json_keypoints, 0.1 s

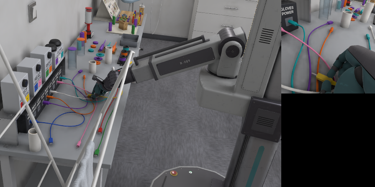R 676 35 5, 46 18 -87, 38 -93 1, 0, tips 19 36 104, 19 56 104, 7 33 78, -8 29 70, -17 30 61. Base. Camera 61 1417 874, 22 -85 -48, -95 -30 10
{"arm": {"points": [620.9, 13.5, 109.0, 671.9, 44.6, 4.5, 679.4, 26.0, 4.6], "thumb": [18.8, 36.2, 104.4], "index": [19.2, 55.9, 103.6], "middle": [6.5, 33.2, 77.7], "ring": [-8.2, 29.1, 70.1], "little": [-16.5, 30.2, 60.9]}, "base": [0.0, 0.0, 0.000]}

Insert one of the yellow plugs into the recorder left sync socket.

{"arm": {"points": [620.3, 13.3, 120.2, 671.4, 44.4, 15.6, 679.0, 25.6, 15.8], "thumb": [18.8, 45.2, 98.4], "index": [22.2, 44.9, 96.6], "middle": [6.5, 32.2, 73.7], "ring": [-8.2, 28.1, 66.1], "little": [-15.7, 30.7, 58.2]}}
